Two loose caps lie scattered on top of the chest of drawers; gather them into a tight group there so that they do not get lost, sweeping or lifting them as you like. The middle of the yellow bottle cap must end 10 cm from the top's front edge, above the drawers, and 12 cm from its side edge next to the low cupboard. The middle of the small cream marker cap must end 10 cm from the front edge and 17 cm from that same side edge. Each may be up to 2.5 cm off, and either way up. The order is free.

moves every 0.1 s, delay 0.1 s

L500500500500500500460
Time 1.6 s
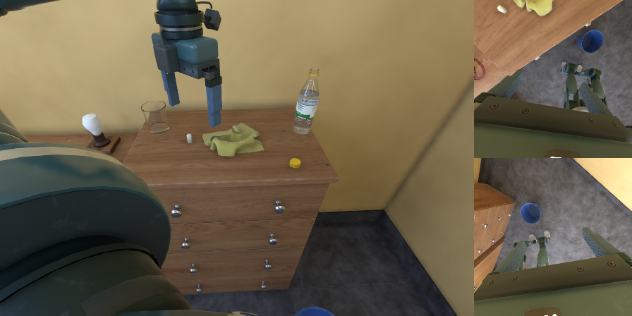C540 R641560259500600500574500433110e618521188 L478553344500600499574500433110e408507318

L497507503500500500460
L492518508501500499460
L487530515502500498467
L483540520502500498500
L488546522502500499500
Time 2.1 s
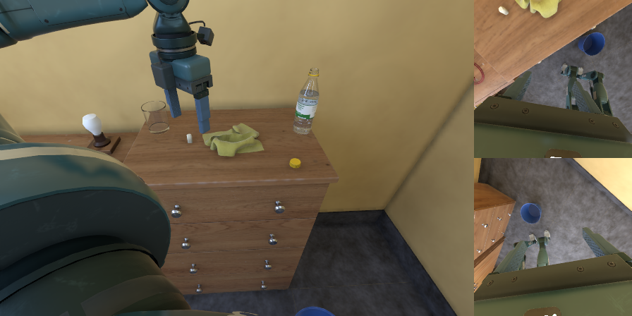C540 R641560259500600500574500433110e618521188 L474563349502600501574499433076e405516319

L498547523502500499500
L507537519502500499500
L512523512502500499500e508517513
L514512508e510498510
L516509507e512486509
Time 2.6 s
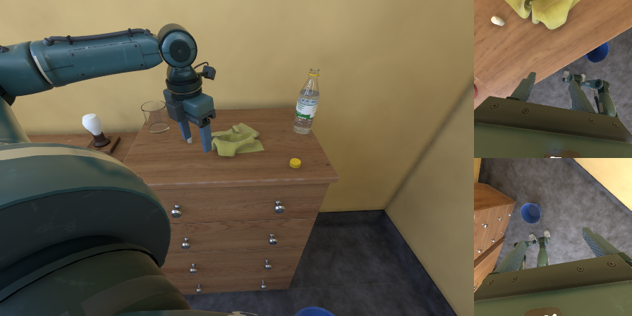C540 R641560259500600500574500433110e618520188 L475582358504600504574500433066e404531324

L517509506501500499500
L522510507502500499500
L534509509502500498500
L545509509502500498500
L551509509502500498500
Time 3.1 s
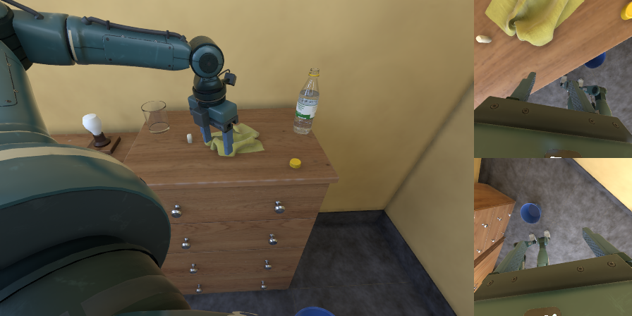C540 R641560259500600500574500433110e618521188 L490587362505600506574500433066e416518330

L554509509502500497500
L554509509502500497500
L554510509502500497500
L554510508503500497500
L552510507
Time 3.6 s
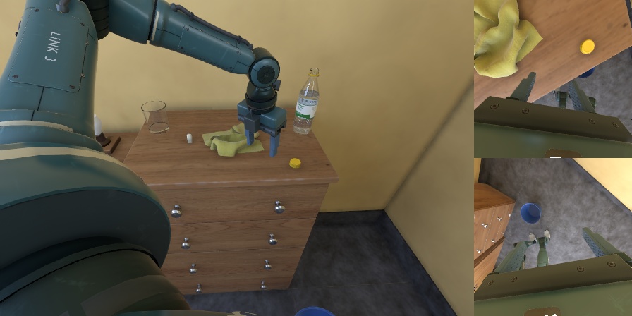C540 R641560259500600500574500433110e618521188 L519593366509599510574500432066e445508339

L545509505502499498500
L537508505502500498500e531511505
L526506504e519513505
L517504502e513510503
L509501501
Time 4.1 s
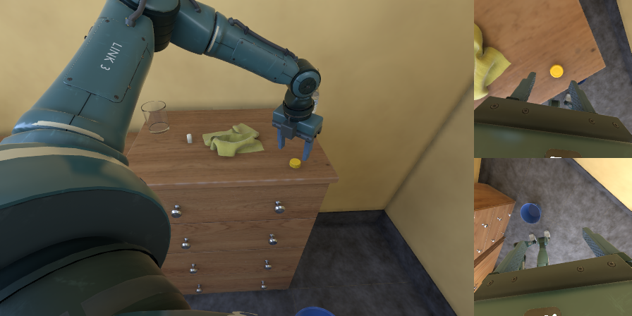C540 R641560259500600500574500433110e618521188 L539598368511599512574500432066e466512342

hold
hold
hold
hold
L500502500500500500484
L501509501
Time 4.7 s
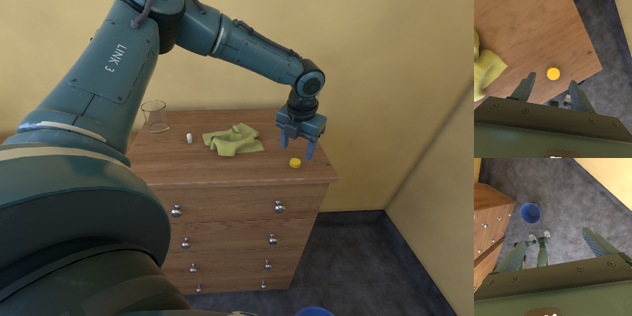C540 R641560259500600500574500433110e618520188 L541598368512599513574500432066e468513342

L502517502
L502520502
L502519502
L502513502
L501508501
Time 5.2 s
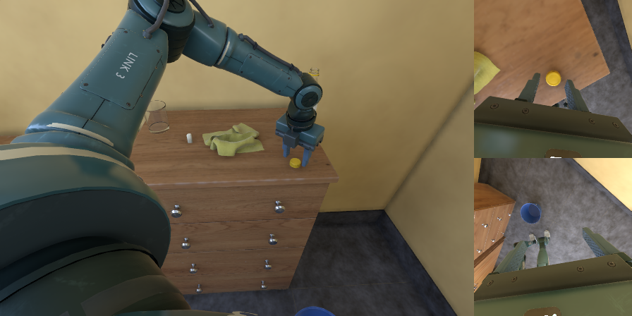C540 R641560259500600500574500433110e618520188 L541606369512599512574500432050e471517343

L501504500
hold
hold
hold
L500500500500500500495
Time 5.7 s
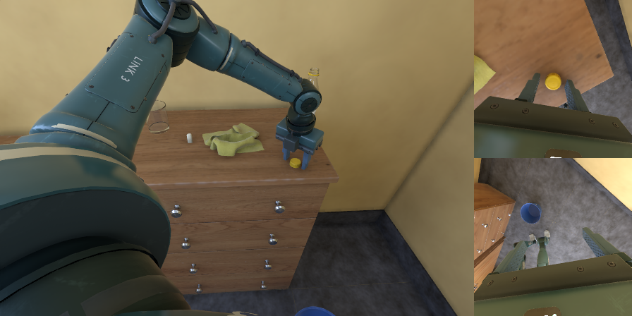C540 R641560259500600500574500433110e618520188 L542608369512599513574500432050e472518344

L500501500
L500501500500500500495
hold
L500500500500500500495
hold
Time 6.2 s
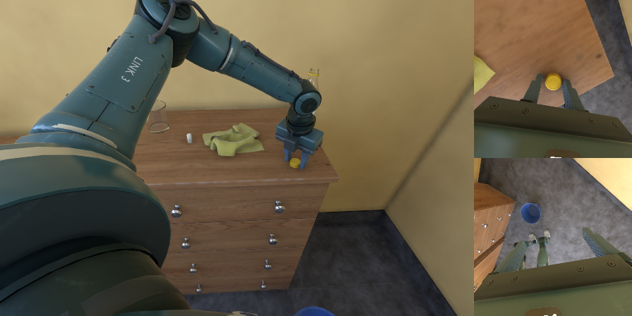C540 R641560259500600500574500433110e618520188 L542609369512599513574500432035e472518344

L500500500500500500495
hold
L500500500500500500495
hold
L500500500500500500495
L500498500500500500504
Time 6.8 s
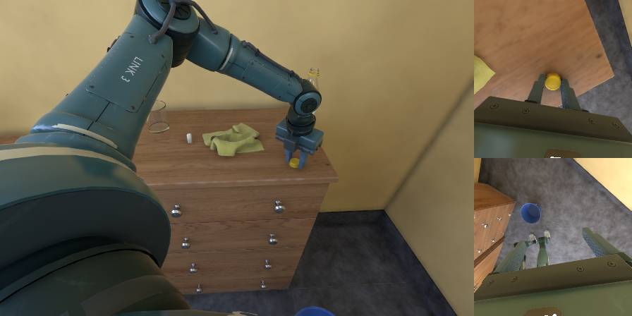C540 R641560259500600500574500433110e618520188 L542609369512599513574500432031e472518344

L498490500
L494480500500499500500
L482471501500497500500
L468469502500495500500
L456479503500493500500
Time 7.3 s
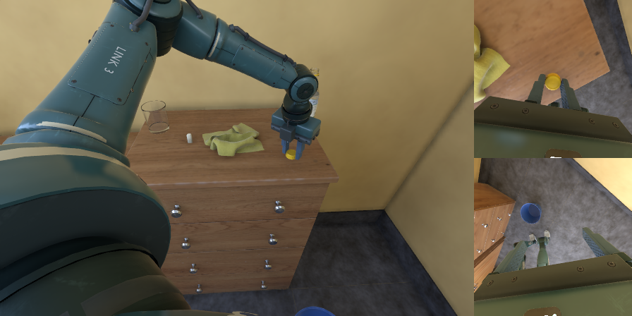C540 R641560259500600500574500433110e618520188 L536599370512598513576500435031e466514343

L449491503500493500500e451498497
L447498503500492500500
L447501504499492501500
L447501504499492501500
L446501503500492500500
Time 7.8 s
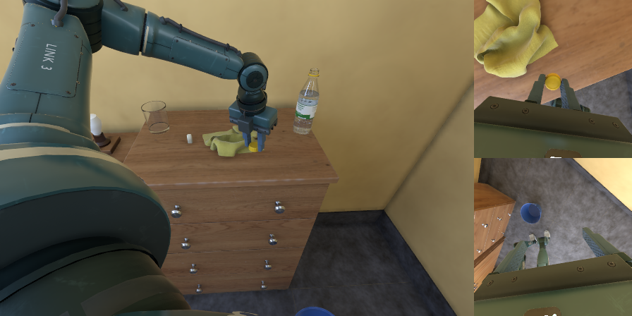C540 R641560259500600500574500433110e618521188 L508595372510598514584500446031e440512340

L446501503500492500500
L447500504500492501500
L452500503500492501500
L456501503500493501500
L459501503500494501500
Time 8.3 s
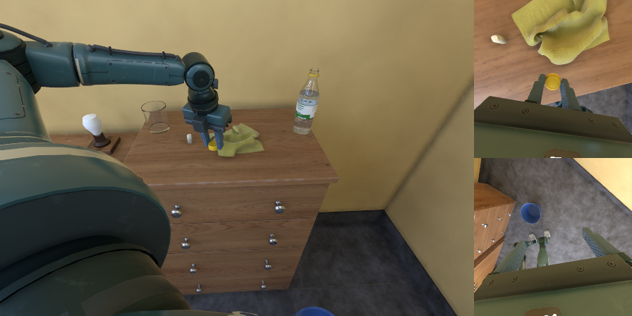C540 R641560259500600500574500433110e618521188 L481595374508598516591499459031e412527331

L461501503500494501500e481581481
L460502503500494501500
L452503503499493502500
L449505503499492501500
L454515503500492501500
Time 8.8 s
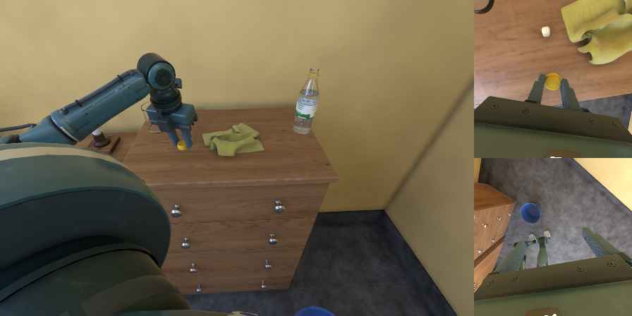C540 R641560259500600500574500433110e618520188 L458595376507598516595499469031e403564320

L464524502500493502500
L477525502500495502500
L489522501500497501500
L496516501
L498510500
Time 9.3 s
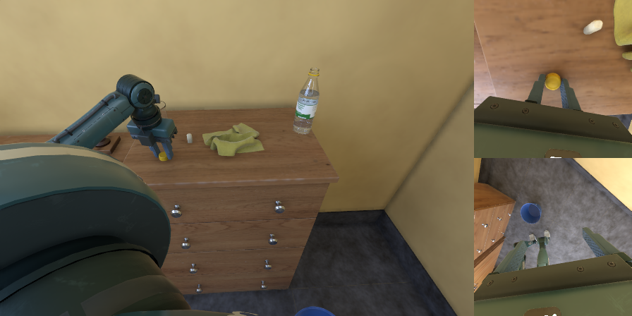C540 R641560259500600500574500433110e618520188 L445607376504599517598500479030e401577310

L499504500
hold
hold
L500501500500500500517
hold
hold
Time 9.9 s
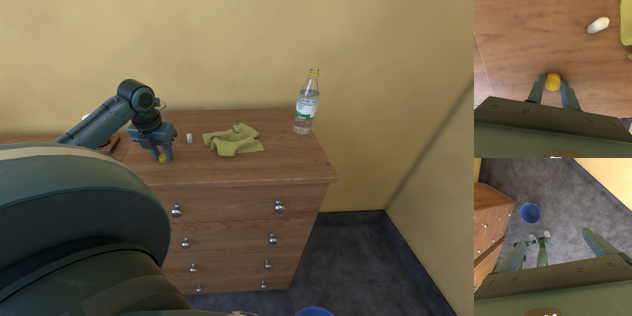C540 R641560259500600500574500433110e618520188 L444608376504598517598500479035e401577309

hold
hold
hold
L500497500
L500487498500499500500e498494502
L501475500500497500500e495482507
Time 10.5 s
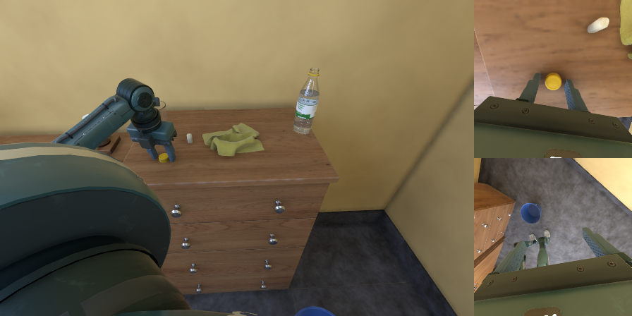C540 R641560259500600500574500433110e618520188 L444607376504599517598500479047e401577309

L508468508500495500500e498471518
L517470519500493500500e504463528
L526483531500492500500e509452534
L528496537500492500500e512436534
L524501534500491500500
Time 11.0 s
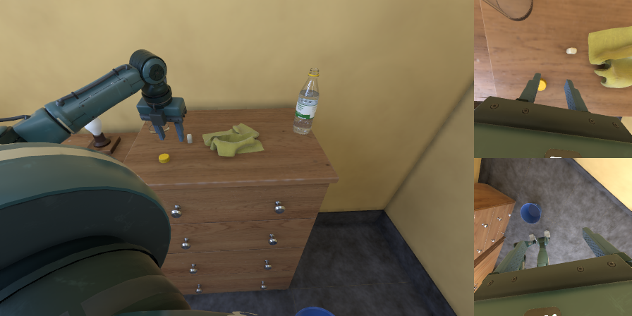C540 R641560259500600500574500433110e618521188 L453595386501599517600500490047e402560320

L518501528501491499500
L513500521501492499500
L510501514500494499500
L506501507500497499500
hold
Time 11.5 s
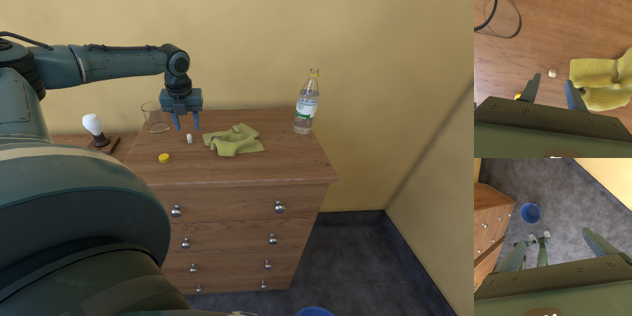C540 R641560259500600500574500433110e618521188 L461596397499599517600500504047e412530332

hold
hold
L499511501500500500486
L498520503
L498523503
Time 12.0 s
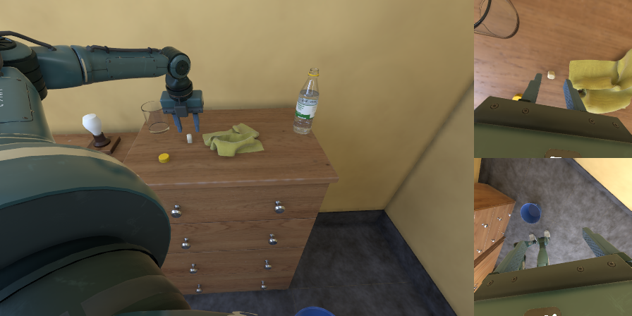C540 R641560259500600500574500433110e618521188 L461599398499599517600500505039e413530332

L498520502
L498515502
L499510502
hold
hold
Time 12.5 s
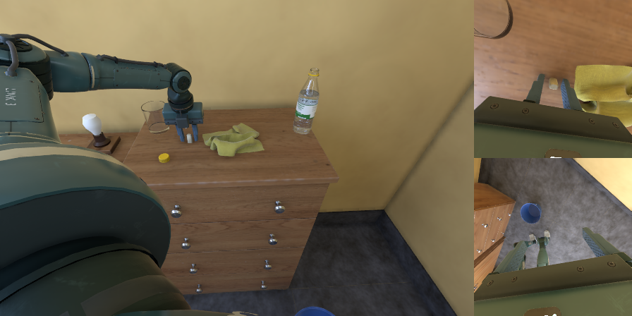C540 R641560259500600500574500433110e618521188 L460607399499599517600500505033e415530334

hold
L500501499500500500495
hold
L500501500500500500495
hold
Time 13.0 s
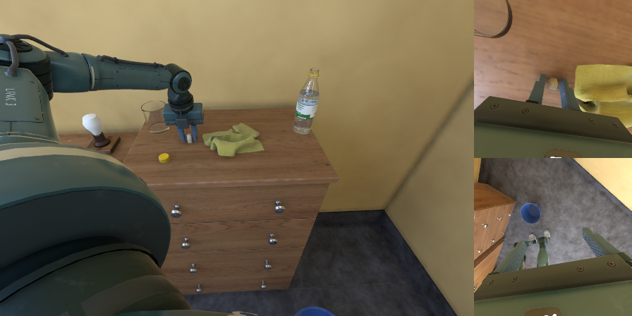C540 R641560259500600500574500433110e618521188 L460608399499599517600500505024e415531334

L500500500500500500495
hold
L500500500500500500495
hold
L500500500500500500495
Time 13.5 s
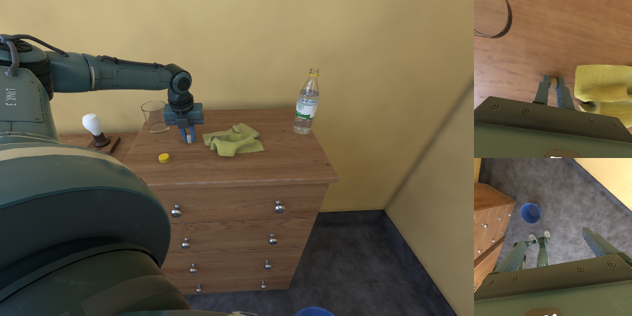C540 R641560259500600500574500433110e618521188 L460608399499599517600500505016e415531334

hold
L500500500500500500495
L500499500
L500495499
L499489495
L498484487
L497483477
L495490468
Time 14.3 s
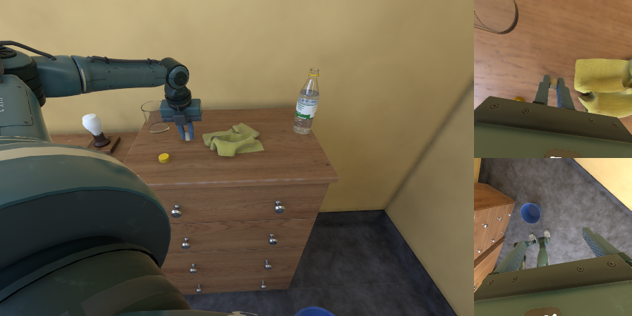C540 R641560259500600500574500433110e618521188 L460602395500598517600500505016e411533332

L495499463e480569478
L496507466
L495513473
L497515483
L498514491
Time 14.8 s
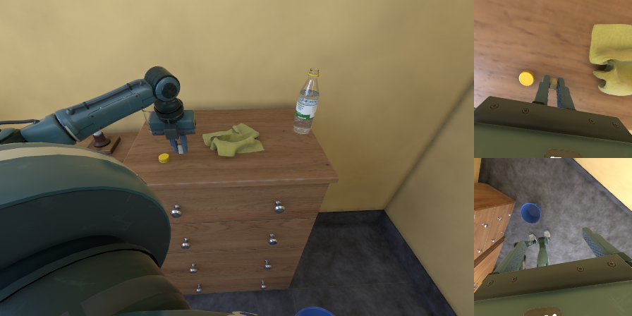C540 R641560259500600500574500433110e618521188 L457604379500598518600499505016e402561321

L499510497
L500506499
L500503499
hold
hold
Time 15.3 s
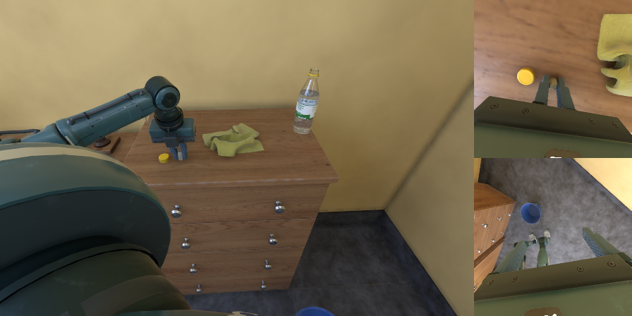C540 R641560259500600500574500433110e618521188 L457608377499598517600500505016e401565319

hold
L500501500500500500515
hold
hold
hold
L500494499
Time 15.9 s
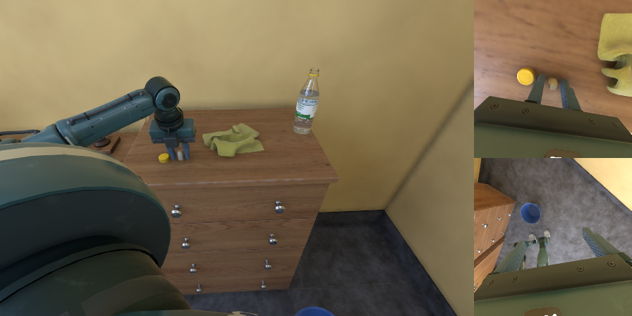C540 R641560259500600500574500433110e618521188 L457608377500598517600500505031e401565318

L500483497
L500469495
L500456492
L501452491
L501457492
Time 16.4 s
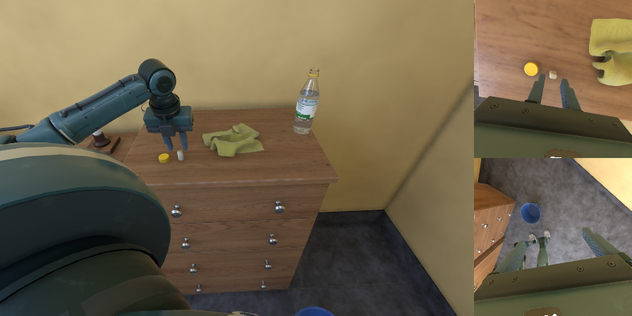C540 R641560259500600500574500433110e618521188 L457595375500598518600500505031e402563319

L500470495
L500487498
L500498500
hold
hold
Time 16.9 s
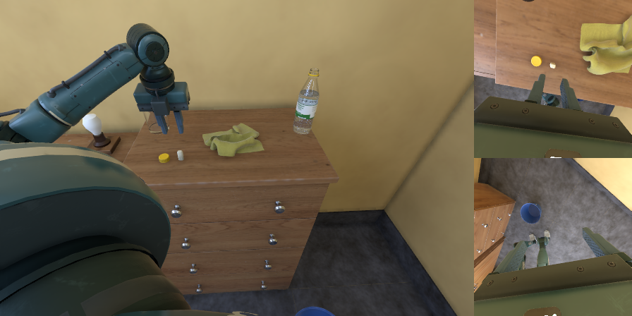C540 R641560259500600500574500433110e618521188 L457582372500598517600500504031e403559322

hold
hold
hold
hold
hold
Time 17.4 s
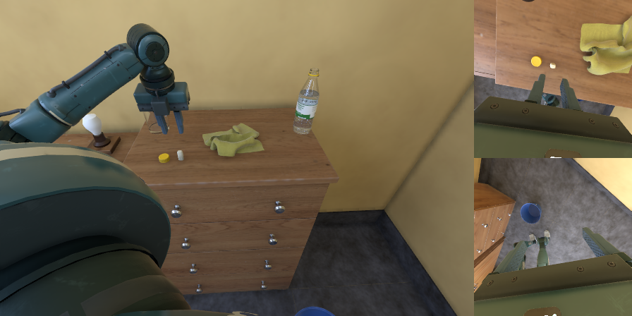C540 R641560259500600500574500433110e618521188 L457582373499598517600500505031e403559322

hold
hold
hold
hold
hold
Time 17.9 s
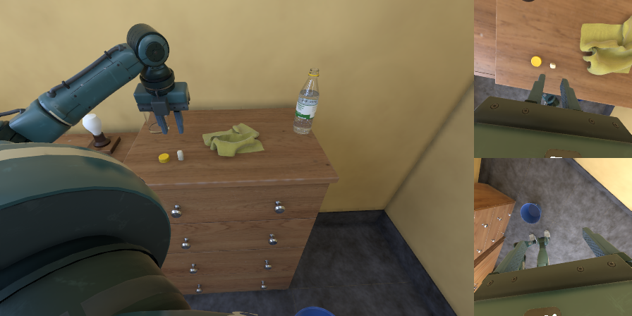C540 R641560259500600500574500433110e618521188 L457582373499598517600500505031e403559322

done
